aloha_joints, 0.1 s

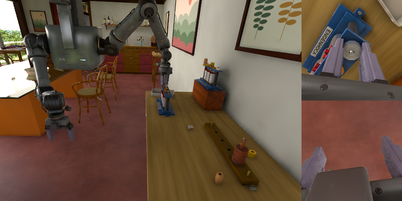R joints 21 -10 -40 84 21 -108 21, 461 42 784, 0 0 -100, 0 -100 0, 94. L joints 150 38 80 123 39 20 121, -4 623 955, 0 0 -100, -44 90 0, 28. Torso joints 374. Base. Camera 1138 466 1303, -92 4 -40, 3 100 4
[2.614, 0.659, 1.393, 2.146, 0.677, 0.347, 2.115, 0.30, 0.368, -0.170, -0.693, 1.473, 0.361, -1.881, 0.358, 1.00, 0.374, 0.000, 0.000, 0.000]

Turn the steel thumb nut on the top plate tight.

[2.561, 0.664, 1.397, 2.139, 0.722, 0.346, 1.690, 0.17, 0.369, -0.171, -0.693, 1.474, 0.361, -1.883, 0.359, 1.00, 0.373, 0.000, 0.000, 0.000]
